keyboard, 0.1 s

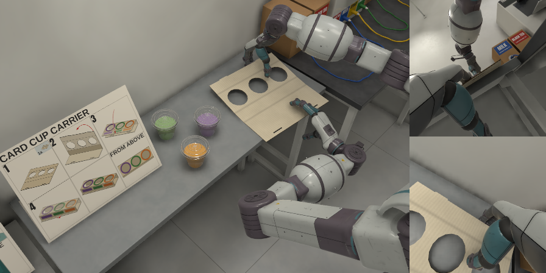R 218 1099 1292, 18 96 -23, -59 29 75, 71, tips 21 12 153, 30 105 154, 6 103 155. L 376 1186 1096, -52 54 66, 33 84 -43, 119, tips 22 14 152, 30 -137 150, 6 -138 152. Base. Camera 1982, 0 76 65, 100 0 0

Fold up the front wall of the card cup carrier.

R> d1 f1 i3 j3 x1 L> x2 index 0 2 1 middle 0 1 1
